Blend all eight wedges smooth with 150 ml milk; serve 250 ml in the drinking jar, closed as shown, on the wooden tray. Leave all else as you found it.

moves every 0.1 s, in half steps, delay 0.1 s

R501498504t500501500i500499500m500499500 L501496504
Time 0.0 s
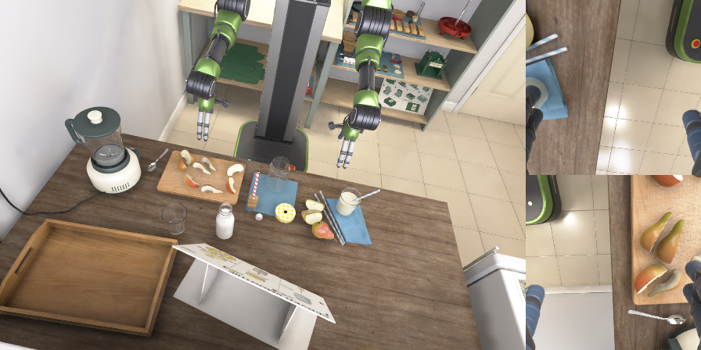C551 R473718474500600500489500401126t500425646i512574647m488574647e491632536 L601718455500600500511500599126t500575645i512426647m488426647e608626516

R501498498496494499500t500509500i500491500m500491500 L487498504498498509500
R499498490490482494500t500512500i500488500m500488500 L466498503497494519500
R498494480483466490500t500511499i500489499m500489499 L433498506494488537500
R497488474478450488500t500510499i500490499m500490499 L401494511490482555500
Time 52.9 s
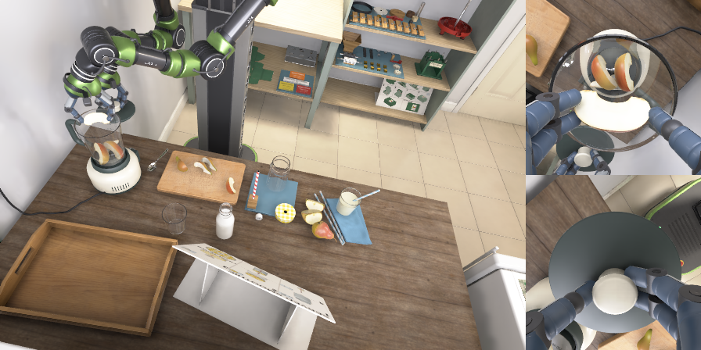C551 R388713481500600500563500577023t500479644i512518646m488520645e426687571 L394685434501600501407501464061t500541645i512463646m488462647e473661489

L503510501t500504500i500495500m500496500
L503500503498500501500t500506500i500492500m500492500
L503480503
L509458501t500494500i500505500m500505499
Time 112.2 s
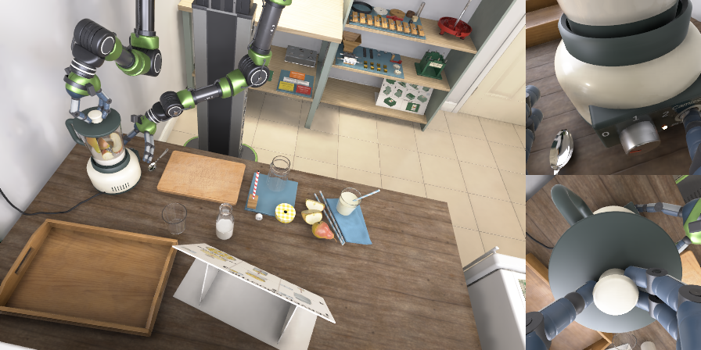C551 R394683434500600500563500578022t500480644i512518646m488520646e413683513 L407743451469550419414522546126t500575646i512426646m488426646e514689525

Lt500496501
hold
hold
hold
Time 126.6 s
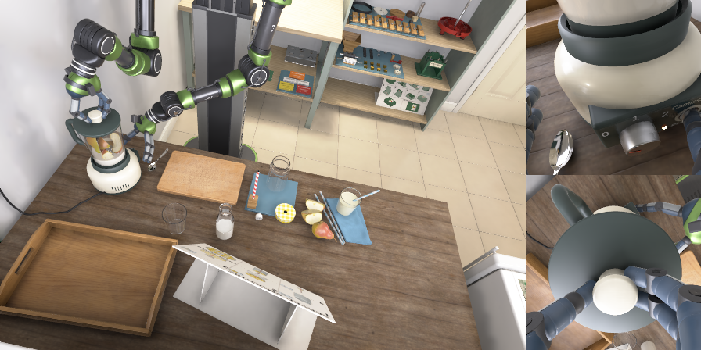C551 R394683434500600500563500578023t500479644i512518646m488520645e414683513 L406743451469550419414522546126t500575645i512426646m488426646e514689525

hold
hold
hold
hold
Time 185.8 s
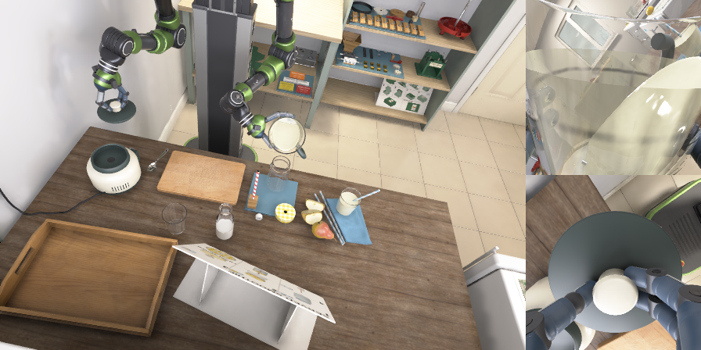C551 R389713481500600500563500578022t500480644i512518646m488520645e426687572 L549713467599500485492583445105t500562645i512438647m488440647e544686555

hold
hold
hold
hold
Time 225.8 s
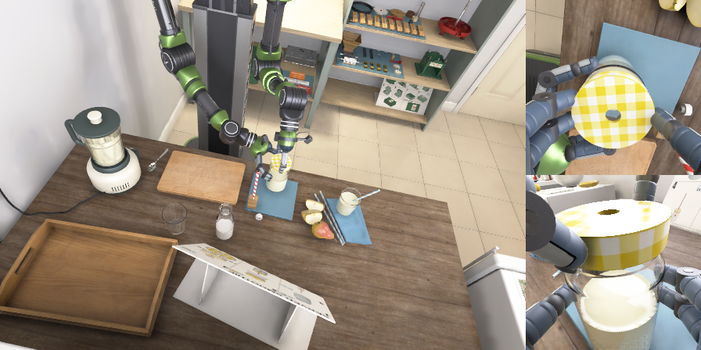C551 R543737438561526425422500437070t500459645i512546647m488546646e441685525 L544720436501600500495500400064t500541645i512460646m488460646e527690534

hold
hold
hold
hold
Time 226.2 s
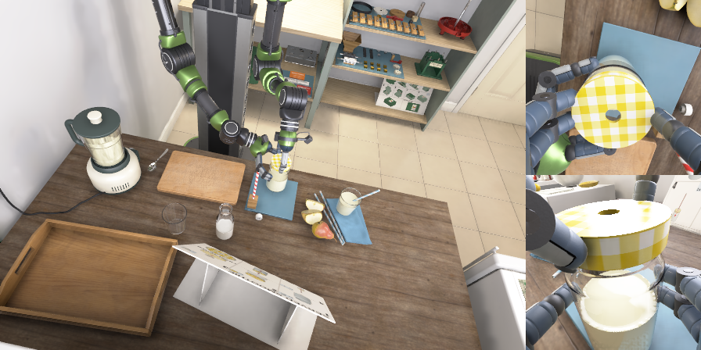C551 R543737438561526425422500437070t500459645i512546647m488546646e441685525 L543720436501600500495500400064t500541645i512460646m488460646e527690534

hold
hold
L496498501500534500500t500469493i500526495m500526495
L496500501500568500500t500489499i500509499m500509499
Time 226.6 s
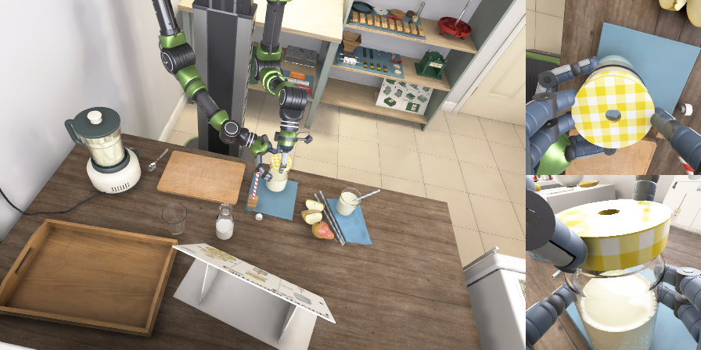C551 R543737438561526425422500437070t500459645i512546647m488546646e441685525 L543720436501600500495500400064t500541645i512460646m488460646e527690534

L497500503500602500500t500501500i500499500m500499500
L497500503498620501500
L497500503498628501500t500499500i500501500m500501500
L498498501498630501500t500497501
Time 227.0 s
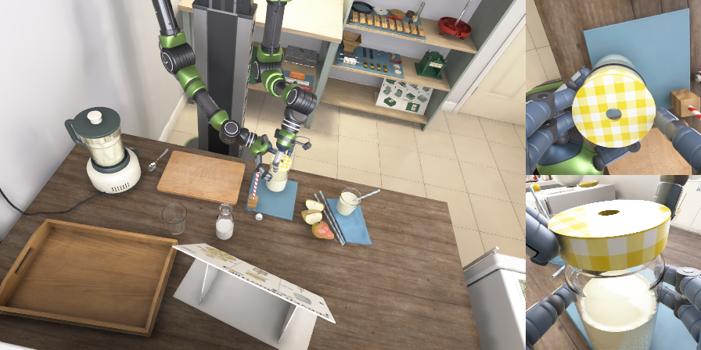C551 R543737438561526425422500437070t500459645i512546647m488546646e441685525 L543720437501600500447501415068t500544645i512458646m488459646e527691531

L498498501498624501500t500491500i500506500m500506500
L498498501498610501500i500507500
L499498503498578501500t500498500i500502500m500502500
Lt500503500i500499500m500499500
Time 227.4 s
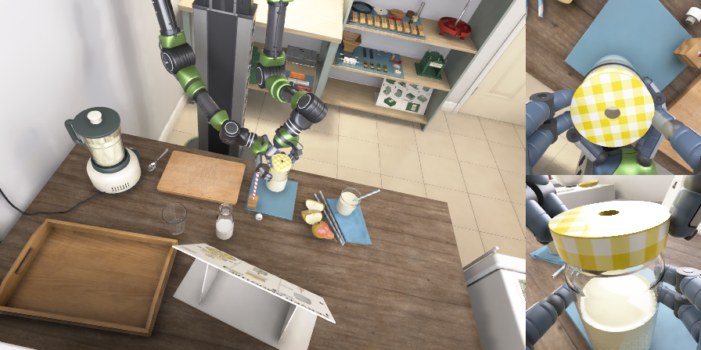C551 R543737438561526425422500437070t500459645i512546647m488546646e441685525 L543720437501600498405501469067t500542645i512457646m488458647e531690521

Lt500504500i500498500m500498500
Lt500505500i500497500m500497500
Li500497500m500496500
Lm500497500
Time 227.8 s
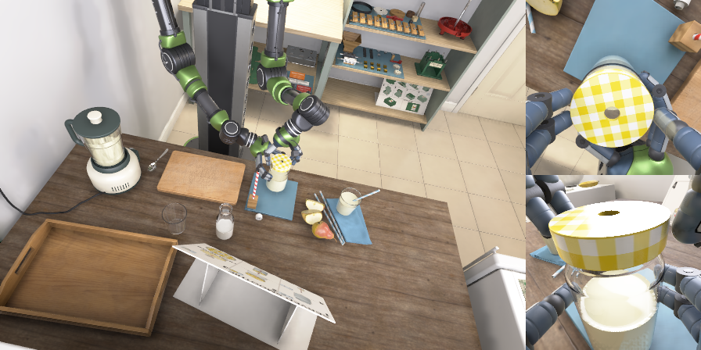C551 R543737438561526425422500437070t500459645i512546647m488546646e441685525 L543720437501600498403500477075t500547645i512455646m488455647e531690519

hold
L499498503500494500500
L498498501500466500500m500499500
L498498501500430500500
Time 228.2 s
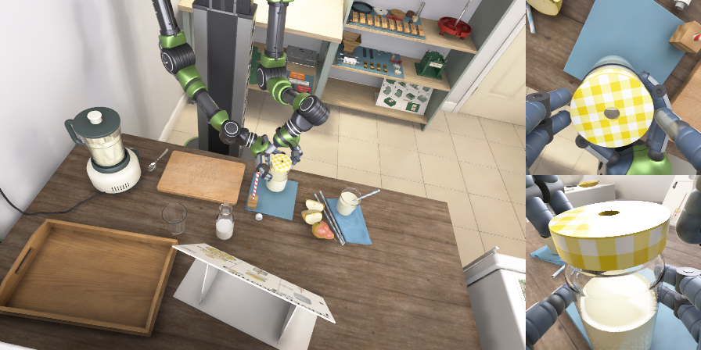C551 R543737438561526425422500437070t500459645i512546647m488546646e441685525 L543720437501600499404500473077t500548645i512454646m488454647e531690520

L498498501500398500500
L498498501500378500500
L498498501498368501500
L498498501498366501500
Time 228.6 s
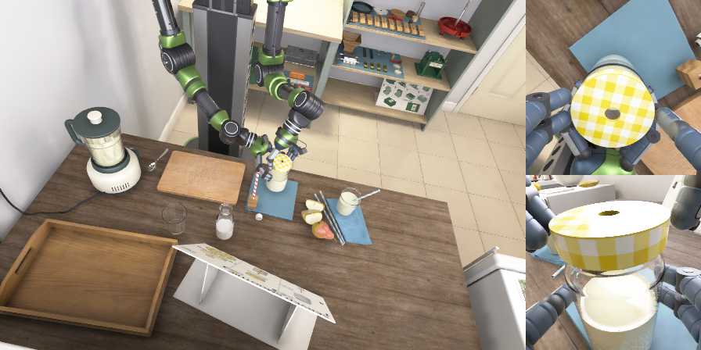C551 R543737438561526425422500437070t500459645i512546647m488546646e441685525 L543720436501600501435501424078t500548645i512453646m488453647e528690528

L498496501496374501500
L500496500496390499500t500495500i500505500m500504500
L500496500496424499500t500494500m500505500
Li500505500m500505500
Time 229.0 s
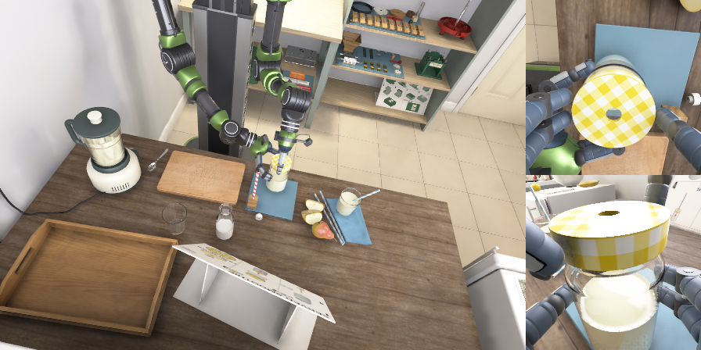C551 R543737438561526425422500437070t500459645i512546647m488546646e441685525 L543720436501600501486501401073t500546645i512456646m488455647e527691533

L498498501497482499500t500496500i500503500
Lt500484498i500512499m500511499
Lt500474495i500521498m500519498
L497498503500504500500i500521497m500519497
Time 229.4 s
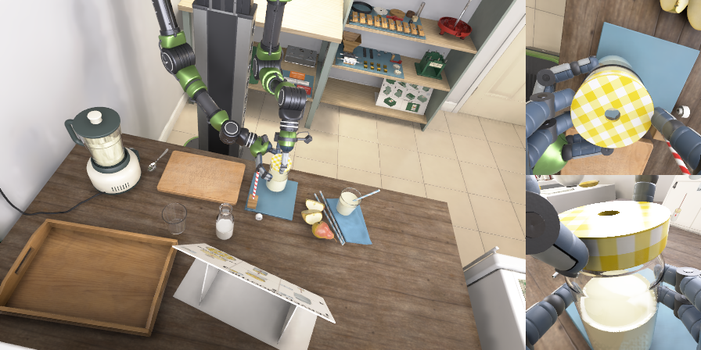C551 R543737438561526425423500437070t500459645i512546647m488546646e441685525 L543720436501600499499499400066t500541645i512458646m488458646e526690535

L497498503500530500500t500482497i500515498m500514498
L497498503500562500500t500488499i500511499m500509499
L497498503500592500500t500492500i500507500m500506500
L499500503500610500500t500495500i500505500m500504500
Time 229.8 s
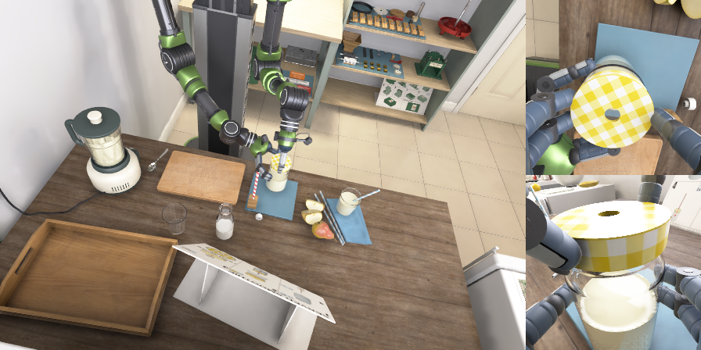C551 R543737438561526425422500437070t500459645i512546647m488546646e441685525 L543720436501600500481500402066t500541645i512458646m488459646e527690534

L499500503500618500500t500496500i500504500m500502500
L499500503500620500500t500495500i500505500m500503500
L497498503500614500500t500492500i500507500m500505500
L497498503500600500500t500493500i500506500m500504500
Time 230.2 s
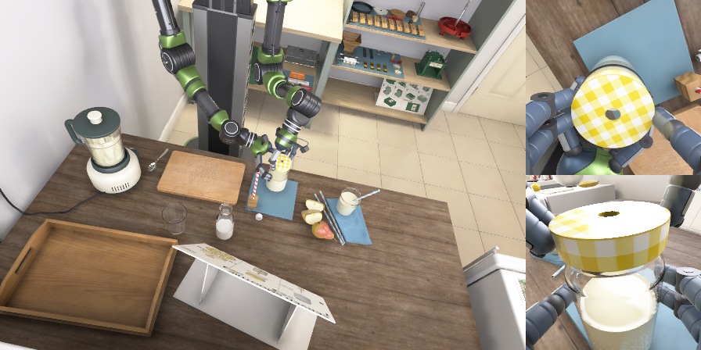C551 R543737438561526425422500437070t500459645i512546647m488546646e441685525 L543720436502600499428501431067t500542645i512458647m488458647e528690528

L497498503501570502500t500498500i500502500m500501500
L499498503t500501500i500499500m500499500
Lt500503500i500498500m500498500
L499498503500506500500t500504500i500497500m500497500
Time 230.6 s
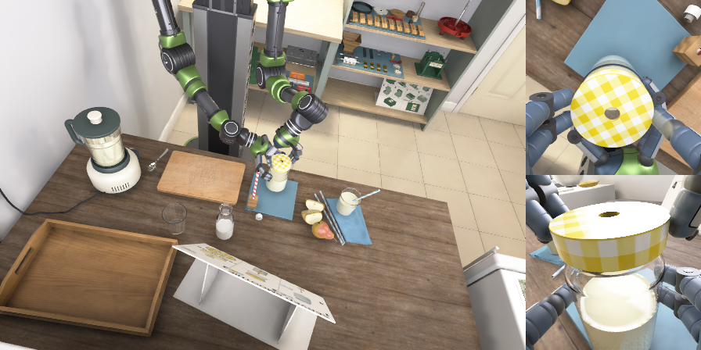C551 R543737438561526425422500437070t500459645i512546647m488546646e441685525 L543720437501600499407500463070t500544645i512456647m488457647e531690521

Lt500504500i500496500m500496500
Lt500504500i500497500
Lt500502500i500499500
L499498503500494500500
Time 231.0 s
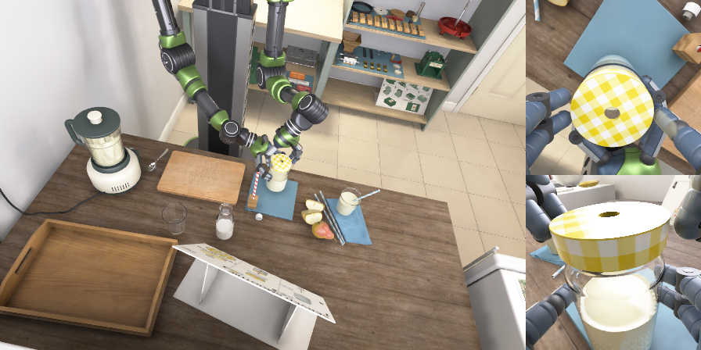C551 R543737438561526425422500437070t500459645i512546647m488546646e441685525 L543720437501600499407500464077t500548645i512453647m488454647e531690521

L498498501500468500500
L498498501500438500500
L498498501500408500500
L499498503498392501500
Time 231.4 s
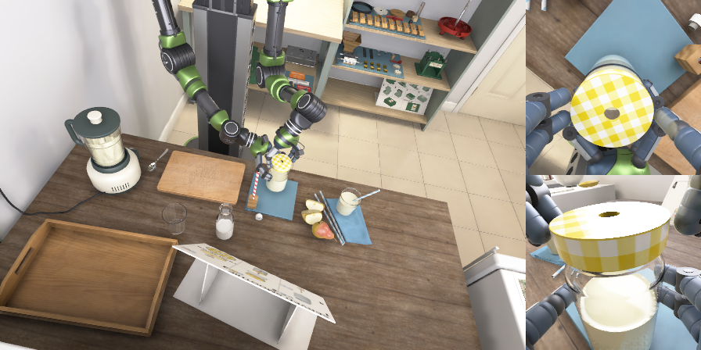C551 R543737438561526425422500437070t500459645i512546647m488546646e441685525 L543720436501600500419501441077t500548645i512453647m488453647e529690525

L499498503498382501500
L498498501497382499500
L500498500497388499500
L499496498497400499500t500496500i500504500m500504500
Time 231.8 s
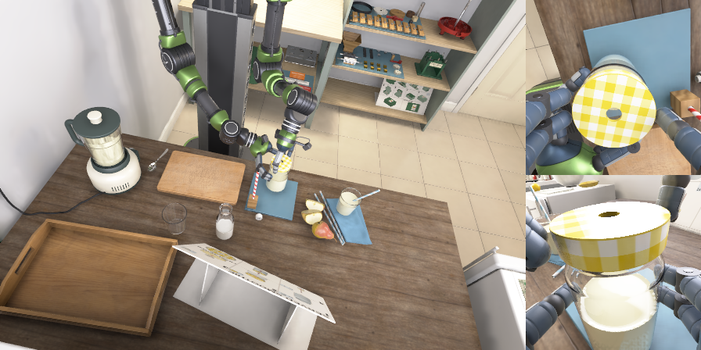C551 R543737438561526425422500437070t500459645i512546647m488546646e441685525 L543721437501600501469501405077t500548645i512453647m488453647e527691532

L499496498496430499500t500495500i500505500m500505500
Lt500495500i500505500
Lt500496500m500503500
Lt500482498i500513499m500514499
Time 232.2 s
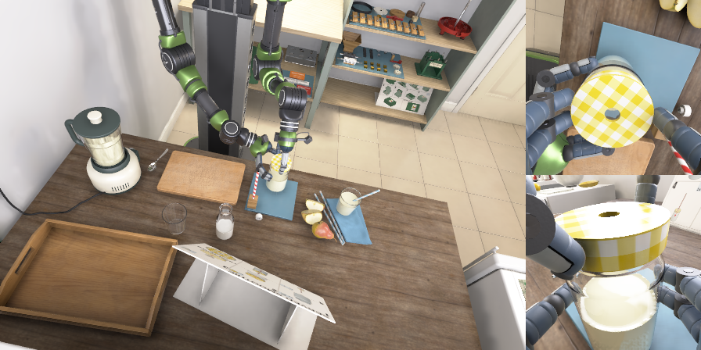C551 R543737438561526425422500437070t500459645i512546647m488546646e441685525 L543720436501600500498500400069t500543645i512457647m488457647e526690535

Lt500469493i500524496m500524496
L497498503500504500500t500470492i500525496m500525496
L497498503500530500500t500477495i500519497m500519497
L497498505500562500500t500485498i500513499m500514499
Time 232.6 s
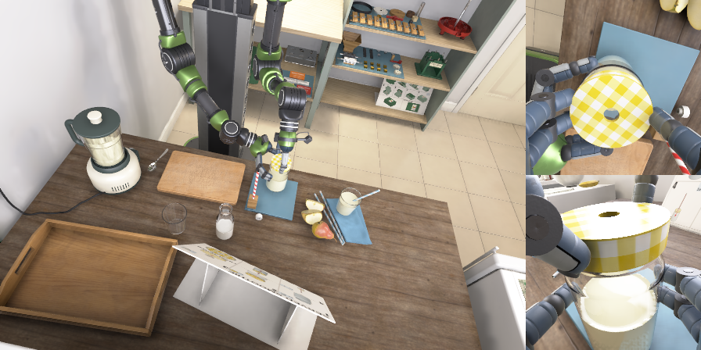C551 R543737438561526425422500437070t500459645i512546647m488546646e441685525 L543720436501600500498500400065t500540645i512458647m488458647e526690535

L497500505500592500500t500490499i500509499m500509499
L497500505500610500500t500493500i500506500m500506500
L497500503500618500500t500495500i500504500m500505500
L499500503500620500500t500495500m500504500
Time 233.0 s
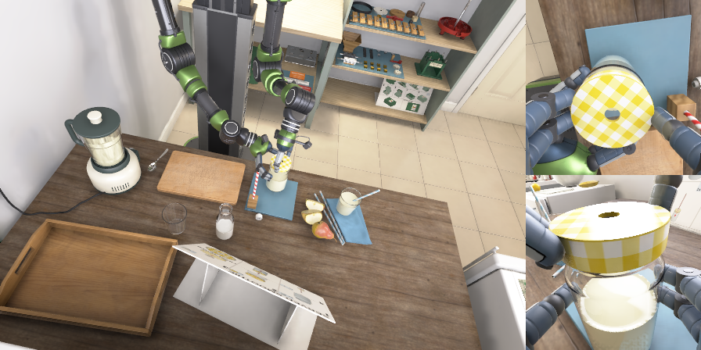C551 R543737438561526425422500437070t500459645i512546647m488546646e441685525 L543720436501600500446500416067t500542645i512458647m488458647e527691530

L499500503500614500500t500493500i500505500m500505500
L499498503500600500500t500491499i500507499m500507499
L499498503500570500500t500490499i500508499m500508499
Lt500490499
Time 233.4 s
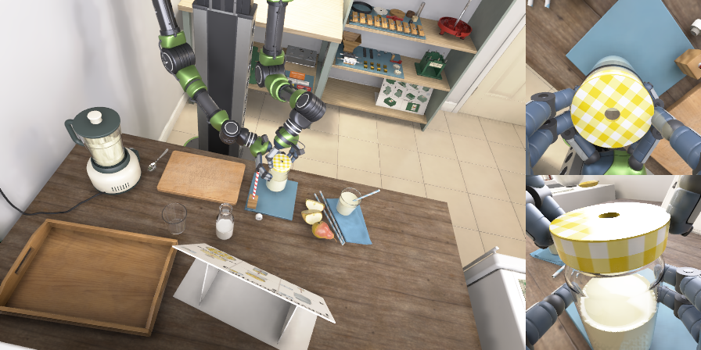C551 R543737438561526425422500437070t500459645i512546647m488546646e441685525 L543720436501600499410500457066t500542645i512458647m488458647e530690523

Lt500491499m500507499
Lt500492500i500506500m500506500
L497498503500502500500t500493500
Li500505500m500505500
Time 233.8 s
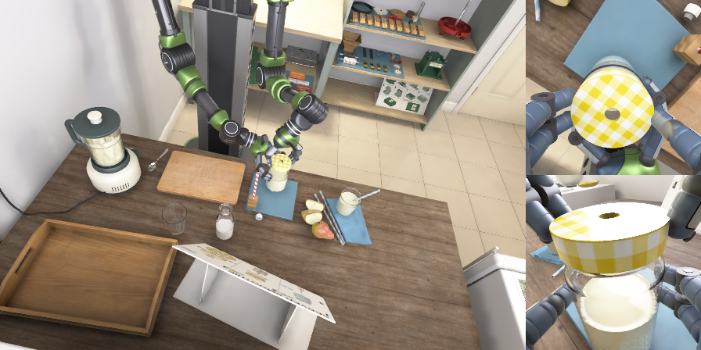C551 R543737438561526425422500437070t500459645i512546647m488546646e441685525 L543720437501600499407500463067t500542645i512458647m488458647e531690521

Lt500492499i500506499m500506499
Lt500491499i500508499m500508499
Lt500493499i500506499m500506499
L499498503t500498500i500502500m500502500
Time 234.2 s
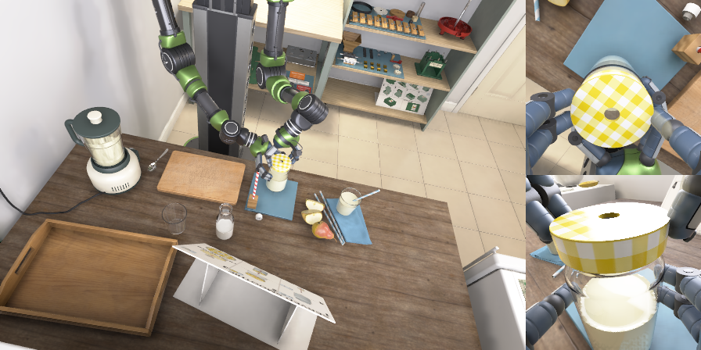C551 R543737438561526425422500437070t500459645i512546647m488546646e441685525 L543720437501600499407500463066t500542645i512458646m488458646e531690521

Lt500501500i500499500m500499500
Lt500502500i500498500m500498500
Lt500503500i500497500m500497500
Lt500504500i500496500m500496500
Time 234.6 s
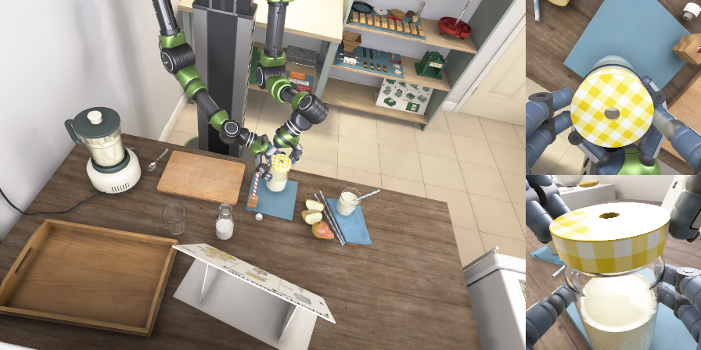C551 R543737438561526425422500437070t500459645i512546647m488546646e441685525 L543720437501600499407500463070t500544645i512456646m488456647e531690521

Lm500497500
Lt500503500i500499500
L498498501500494500500
L498498501500468500500
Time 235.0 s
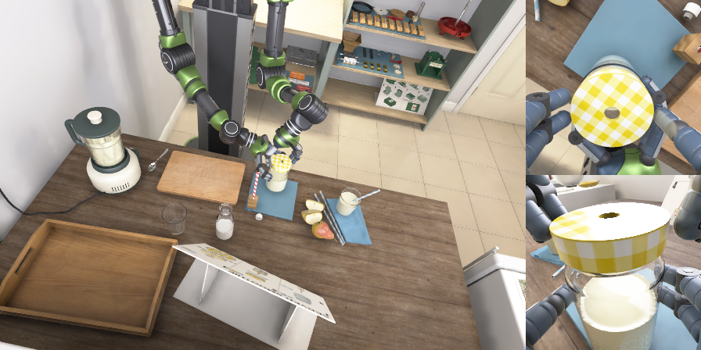C551 R543737438561526425422500437070t500459645i512546647m488546646e441685525 L543720437501600499407500463077t500548645i512453647m488453647e531690521

Rt500539489i500464492 L498498501500438500500
L499498503500410500500
L499498503498392501500
L499498503498384501500
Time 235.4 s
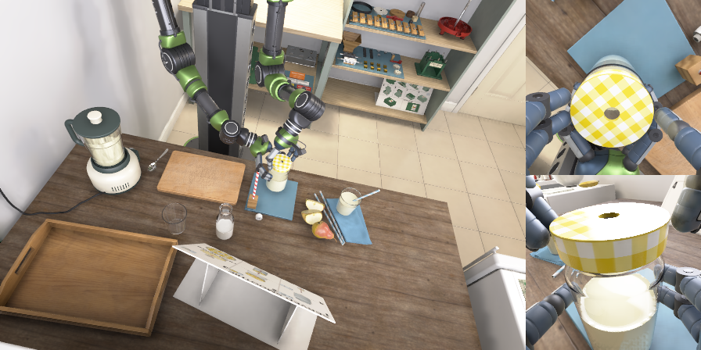C551 R543737438561526425422500437070t500459645i512546647m488546646e441685525 L543721436501600500429501430078t500548645i512453647m488453647e529690527

L500498500498382501500
L500498500498388501500
L499498498497400499500t500495500i500504500m500504500
L497496499496430499500i500505500m500505500
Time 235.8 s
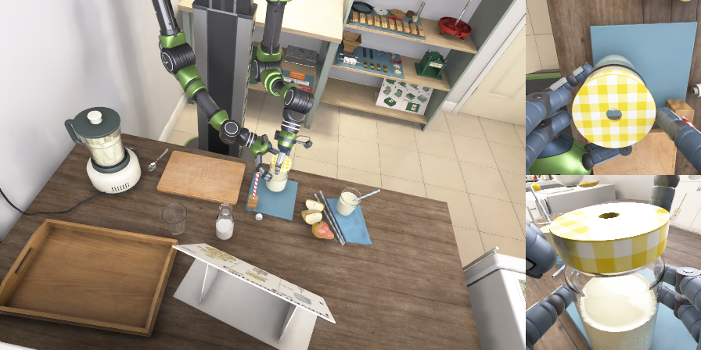C551 R543737438561526425422500437070t500459645i512546647m488546646e441685525 L543721436501600501475501403077t500548645i512453647m488453647e527691532

Lt500495500i500505500m500505500
Lt500495500i500504500m500504500
L499498503t500482498i500513499m500513499
Lt500471494i500522497m500522497
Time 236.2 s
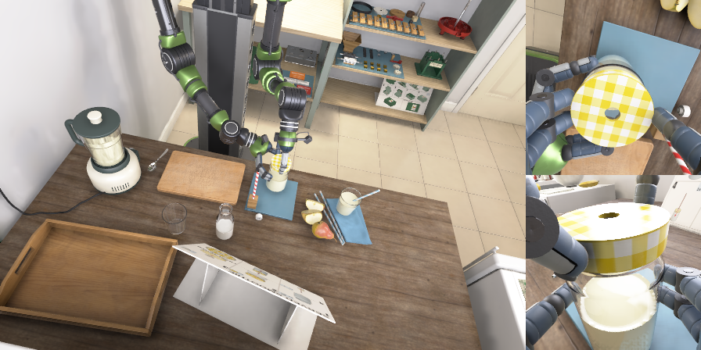C551 R543737438561526425422500437070t500459645i512546647m488546646e441685525 L543720436501600499498499400068t500542645i512457647m488457647e526690535

L499498503500504500500i500522497
L497498503502530499500t500480496i500517498m500516498
R498498501 L497500503502562499500t500487498i500511499m500511499
L497500505500592500500t500491499i500508499m500508499
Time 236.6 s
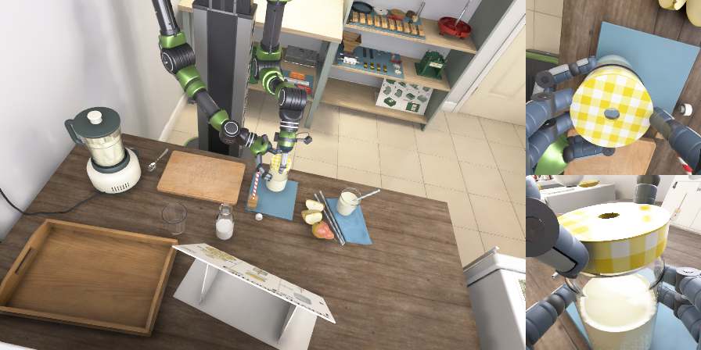C551 R543737438561526425422500437070t500459645i512546647m488546646e441685525 L543720436501600500492500400065t500541645i512458647m488458647e526690535

L499500504500608500500t500494500i500506500m500505500
L499500504500618500500t500495500i500505500m500504500
L499498503500620500500i500504500m500503500
L499498503500614500500t500492500i500505500m500505500
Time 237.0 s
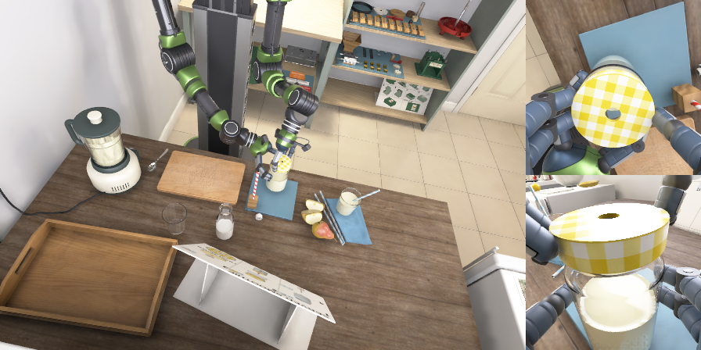C551 R543737438561526425422500437070t500458645i512546646m488546646e441685525 L543721437501600500433501425067t500543645i512458647m488459647e528690528

L499498503498600501500t500493500m500504500
L499498503498570501500t500498500i500502500m500502500
L499498503500540500500t500501500i500499500m500499500
Lt500503500i500498500m500498500
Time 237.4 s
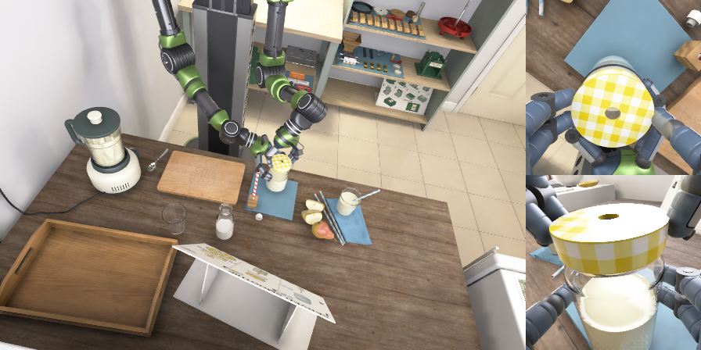C551 R543737438561526425422500437070t500458645i512546646m488546646e441685525 L543721437501600498408500461068t500543645i512458647m488458647e531690522

Lt500503500i500497500m500496500
Lt500504500i500496500m500496500
hold
hold
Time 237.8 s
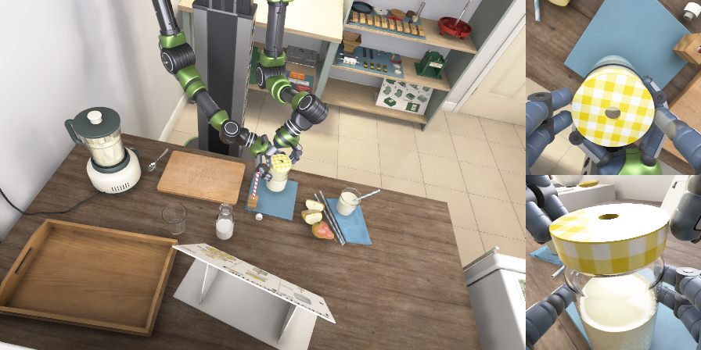C551 R543737438561526425422500437070t500458645i512546646m488546646e441685525 L543721437501600499407500463076t500547645i512454647m488454647e531690521

L498498501500494500500
L498500501500468500500
L498500501500438500500
L499500503500410500500
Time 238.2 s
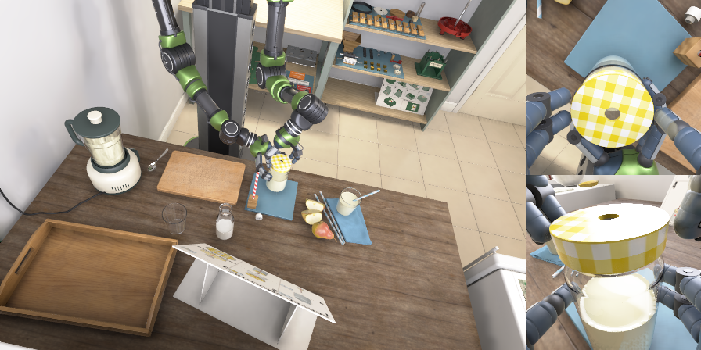C551 R543737438561526425422500437070t500458645i512546646m488546646e441685525 L543721436501600499410500456077t500548645i512453647m488454647e531690522

L499498503498392501500
L498498501498382501500
L498496501498380501500
L497496499497388499500
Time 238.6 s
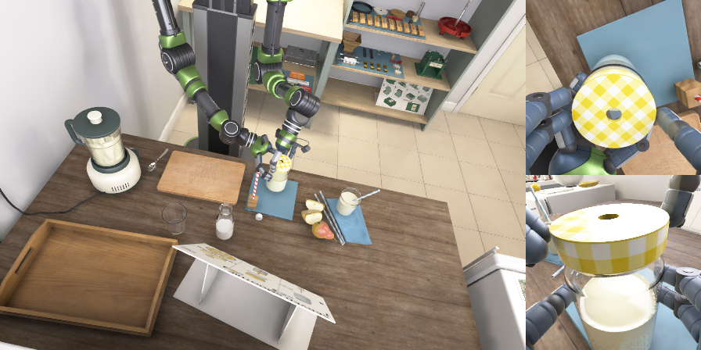C551 R543737438561526425422500437070t500458645i512546646m488546646e441685525 L543721437501600501448501415077t500548645i512453647m488454647e528691529

L498496501496402499500t500495500i500504500m500504500
L497496499496432499500m500505500
L498498501t500495500i500505500
Li500502500m500502500
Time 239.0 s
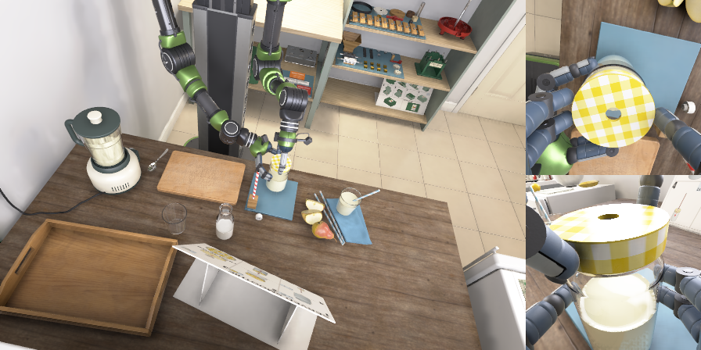C551 R543737438561526425422500437070t500458645i512546646m488546646e441685525 L543721436501600500496500400070t500544645i512457647m488457647e526690535

L499498503500494500500t500485498i500510499m500511499
Lt500474495i500519497m500520497
L499498503500504500500t500471493i500522496m500522496
L499498503500530500500t500478496i500516498m500517498
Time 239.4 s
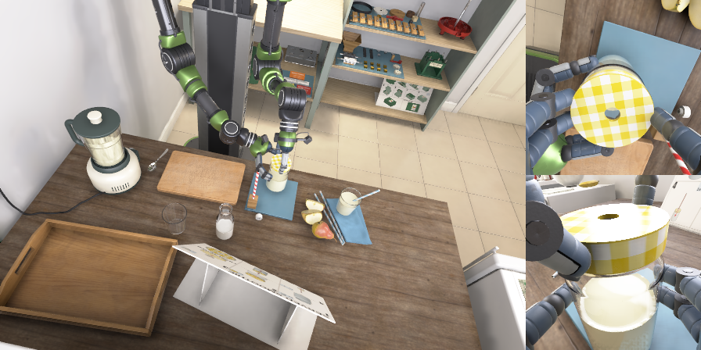C551 R543737438561526425422500437070t500458645i512546646m488546646e441685525 L543721436501600500498500400065t500541645i512459646m488459646e526690535

L499498503500562500500t500485498i500511499m500511499
L497498505499592498500t500490500i500507500m500507500
L497498503499610498500t500494500i500504500m500505500
L499498503500618500500t500495500i500503500m500503500
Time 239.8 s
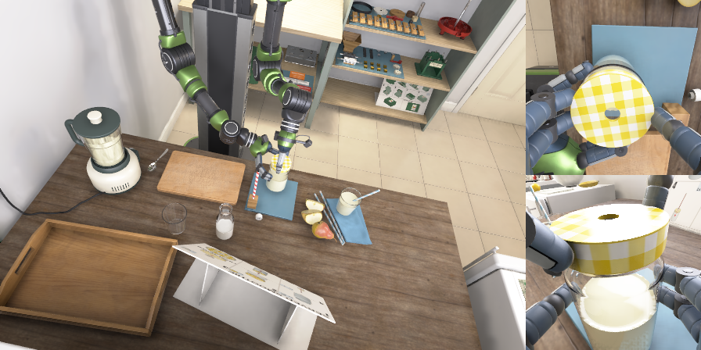C551 R543737438561526425422500437070t500458645i512546646m488546646e441685525 L543721436501600500460500408067t500542645i512458647m488458647e527691532

L499500503500620500500m500504500
L499498503500614500500t500492500i500505500m500506500
L499498503500600500500t500493500m500505500
L499498503501570502500t500498500i500502500m500502500
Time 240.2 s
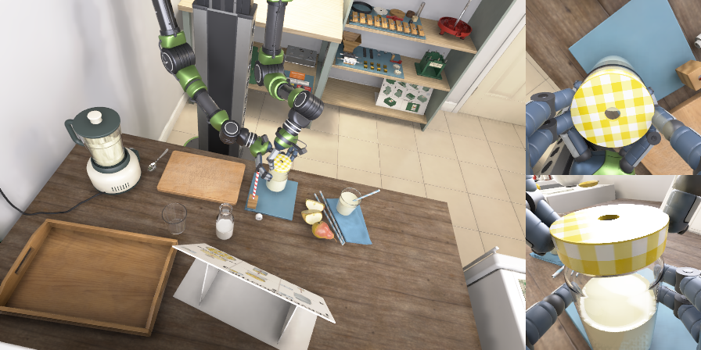C551 R543737438561526425422500437070t500458645i512546646m488546646e441685525 L543721436501600499415501448067t500542645i512458647m488458647e530690524

L499498503501540502500t500501500i500499500m500499500
Lt500503500i500498500m500498500
L497498503500506500500t500503500i500496500m500496500
Lt500504500i500496500m500496500
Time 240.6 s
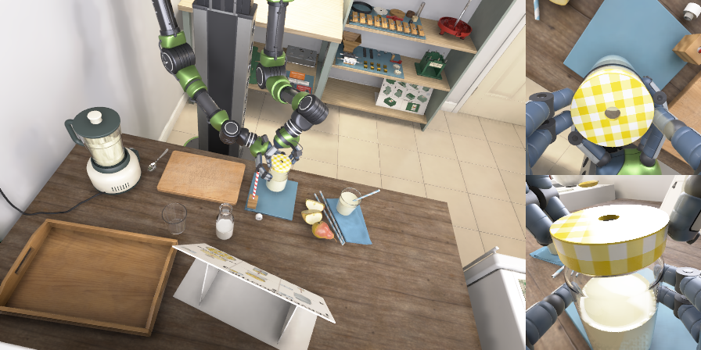C551 R543737438561526425422500437070t500458645i512546646m488546646e441685525 L543721437500600499407500463072t500545645i512456647m488456647e531690521

hold
Li500499500
L498498501500494500500
L498500501500468500500
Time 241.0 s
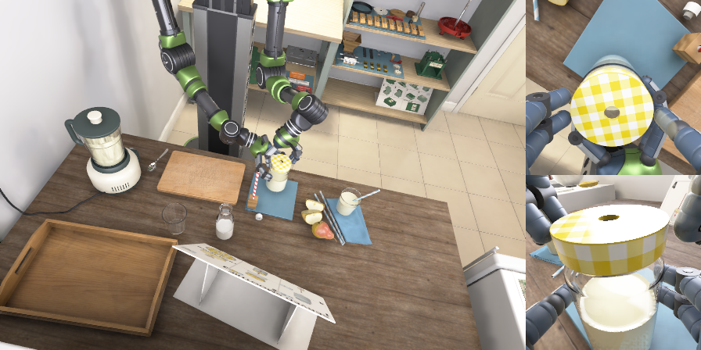C551 R543737438561526425422500437070t500458645i512546646m488546646e441685525 L543721437501600499407500463077t500548645i512453647m488453647e531690522

L498500501500438500500
L499500503500408500500
L501498502500392500500
L501496502498382501500
